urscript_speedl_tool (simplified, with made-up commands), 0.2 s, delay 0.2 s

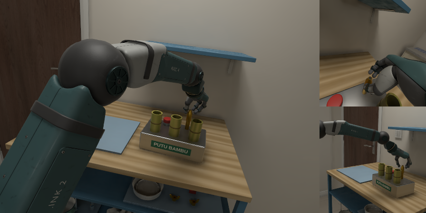R 165 290 715, -17 91 38, 88 -3 48, 29, tips 16 25 124, 24 69 125, 6 69 125. Camera 458, 4 37 93, 99 -12 0

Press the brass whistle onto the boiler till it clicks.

speedl(in_tool([-0.001, 0.002, -0.010, 0.00, 0.00, 0.00]), a=5)
rq_move(178)
set_thumb([0.000, 0.000, 0.000])
set_index([0.000, 0.000, 0.000])
set_middle([0.000, 0.000, 0.000])
